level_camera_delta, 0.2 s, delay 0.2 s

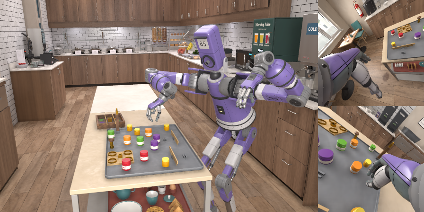R -39 544 1640, -2 100 -1, -98 -2 -19, 15, tips 15 32 125, 24 62 125, 6 62 125, -10 40 66. L 400 332 1229, 0 100 0, 75 0 66, 96, tips 15 12 123, 21 -106 124, 4 -106 125, -13 -107 122. Base. Camera 632, 0 27 96, 100 2 0

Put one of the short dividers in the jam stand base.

R586500444501502498501t500500500i500501500m500500500r500500500 L500500500500500500500 B500500500
